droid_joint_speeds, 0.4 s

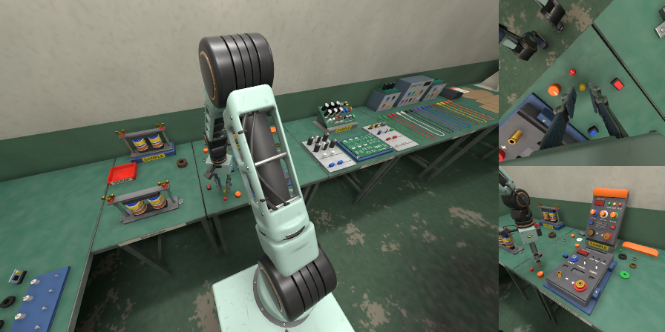R joints -5 34 -1 112 1 35 33, 479 38 48, -1 0 -100, 49 87 0, 30. Torso joints 324. Base. Camera -6 105 682, 64 -26 -72, -37 -93 0

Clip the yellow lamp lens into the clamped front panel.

[0.00, 0.08, 0.00, 0.00, 0.00, -0.08, 0.00, 0.78, 0.000, 0.000, 0.000, 0.000]
